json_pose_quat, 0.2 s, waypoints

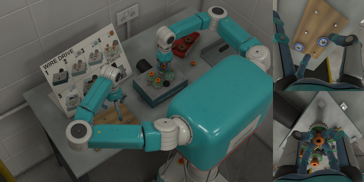R 409 -71 115, 0 0 -100, -99 14 0, 20, tips 0 -16 123, 17 0 122, 0 17 123, -16 0 123. L 378 273 149, 1 0 -100, -33 -94 0, 60, tips 0 36 123, 90 0 114, 0 -37 123, -96 0 109. Base. Camera -376 769 1453, 46 -38 -80, -66 -75 -1
{"right": {"position": [0.409, -0.071, 0.115], "rotation": [0.000, 0.655, -0.756, -0.002], "gripper": 0.020, "thumb": [0.000, -0.016, 0.123], "index": [0.017, 0.000, 0.122], "middle": [0.000, 0.017, 0.123], "ring": [-0.016, 0.000, 0.123]}, "left": {"position": [0.378, 0.273, 0.149], "rotation": [0.000, 0.986, -0.167, 0.005], "gripper": 0.060, "thumb": [0.000, 0.036, 0.123], "index": [0.090, 0.000, 0.114], "middle": [0.000, -0.037, 0.123], "ring": [-0.096, 0.000, 0.109]}, "base": [0.000, 0.000, 0.000]}

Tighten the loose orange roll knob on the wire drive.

{"right": {"position": [0.409, -0.071, 0.118], "rotation": [0.000, 0.659, -0.752, -0.002], "gripper": 0.008, "thumb": [0.000, -0.017, 0.123], "index": [0.018, 0.000, 0.122], "middle": [0.000, 0.018, 0.123], "ring": [-0.017, 0.000, 0.123]}, "left": {"thumb": [0.000, 0.036, 0.122], "index": [0.095, 0.000, 0.110], "middle": [0.000, -0.036, 0.123]}}
